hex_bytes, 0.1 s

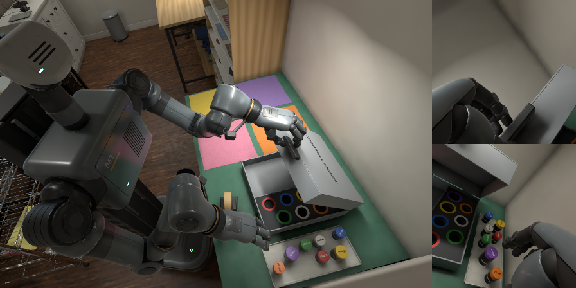R -9 614 151, 0 100 0, 99 0 -13, 96, tips 17 -13 122, 29 106 124, 6 107 125, -18 107 121. L 143 526 369, 39 92 -9, -90 40 20, 19, tips 17 -30 123, 25 -66 125, 6 -64 124, -14 -62 121. Base. Camera 1599, -11 80 59, 99 13 0

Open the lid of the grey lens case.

8008008008008008000008008008008008008008008008008008008007A872D7D07B57FF7F2C847FF80D80180181B7FA800813800800800800800800800
